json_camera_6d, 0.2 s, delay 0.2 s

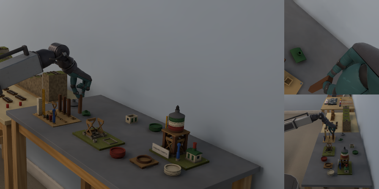R -266 3 1875, -5 96 28, 78 -14 61, 0, tips 15 39 121, 16 60 122, 7 32 73, -8 28 65, -17 31 57. Base. Camera 678, 5 -96 -28
{"arm": {"position": [-0.266, 0.003, 1.875], "rotation": [-0.628, -0.253, 0.736, 0.776, -0.140, 0.615], "gripper": 0.000, "thumb": [0.015, 0.039, 0.121], "index": [0.016, 0.060, 0.122], "middle": [0.007, 0.032, 0.073], "ring": [-0.008, 0.028, 0.065], "little": [-0.017, 0.031, 0.057]}, "base": [0.000, 0.000, 0.000]}

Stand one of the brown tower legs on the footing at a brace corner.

{"arm": {"position": [-0.203, 0.031, 1.803], "rotation": [-0.627, -0.252, 0.737, 0.777, -0.138, 0.614], "gripper": 0.000, "thumb": [0.017, 0.052, 0.116], "index": [0.018, 0.047, 0.118], "middle": [0.007, 0.032, 0.071], "ring": [-0.009, 0.029, 0.064], "little": [-0.016, 0.030, 0.058]}, "base": [0.000, 0.000, 0.000]}
